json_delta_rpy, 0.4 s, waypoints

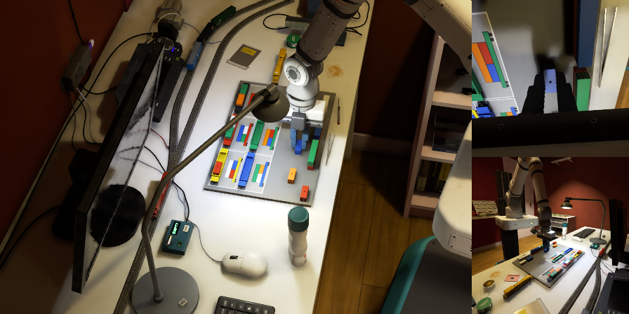R 531 14 33, -2 10 -99, -98 -21 0, 14. Base. Camera 68 1209 1421, 31 -59 -75, -90 -43 -4

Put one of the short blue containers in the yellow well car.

{"arm": {"position": {"x": 16.4, "y": 12.3, "z": 15.9}, "rotation": {"roll": 0.3, "pitch": -1.0, "yaw": 0.0}, "grip": 0.10}}
